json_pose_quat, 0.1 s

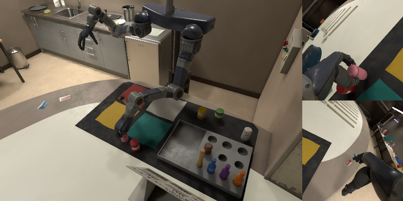R 419 -422 389, 0 0 -100, 100 0 0, 96, tips 15 -12 123, 21 106 124, 4 106 125, -13 107 122, -28 104 102. L 645 162 100, 0 0 -100, -100 5 0, 37, tips 15 -18 124, 24 -70 125, 6 -69 125, -10 -41 57, -22 -41 52. Base. Camera 1011 797 989, -51 -53 -67, -69 72 -4
{"right": {"position": [0.419, -0.422, 0.389], "rotation": [0.001, -0.707, -0.708, -0.001], "gripper": 0.096, "thumb": [0.015, -0.012, 0.123], "index": [0.021, 0.106, 0.124], "middle": [0.004, 0.106, 0.125], "ring": [-0.013, 0.107, 0.122], "little": [-0.028, 0.104, 0.102]}, "left": {"position": [0.645, 0.162, 0.100], "rotation": [0.001, 0.689, -0.724, -0.001], "gripper": 0.037, "thumb": [0.015, -0.018, 0.124], "index": [0.024, -0.070, 0.125], "middle": [0.006, -0.069, 0.125], "ring": [-0.010, -0.041, 0.057], "little": [-0.022, -0.041, 0.052]}, "base": [0.000, 0.000, 0.000]}

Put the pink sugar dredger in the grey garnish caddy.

{"left": {"position": [0.645, 0.162, 0.140], "rotation": [0.001, 0.689, -0.725, -0.002], "gripper": 0.022, "thumb": [0.016, -0.039, 0.119], "index": [0.023, -0.059, 0.122], "middle": [0.006, -0.059, 0.121], "ring": [-0.010, -0.042, 0.056], "little": [-0.021, -0.041, 0.051]}}
